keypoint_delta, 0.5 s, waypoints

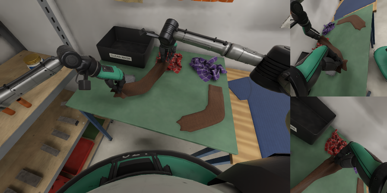R 98 404 527, 0 100 0, 27 0 96, 0, tips 14 40 125, 22 51 126, 5 52 126, -12 47 122, -28 49 110. L -116 404 309, -1 100 0, -91 -1 -41, 0, tips 12 -51 122, 21 -47 124, 1 -50 125, -13 -47 122, -28 -49 110. Base. Head -9 54. Camera 1424, 0 83 57, 100 0 0

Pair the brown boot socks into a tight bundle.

R500500500499500496501500504t507545473i496475486m500487492r500500500l500500500 L500500500t508467479i497522488m504512493r500500500 B500493468
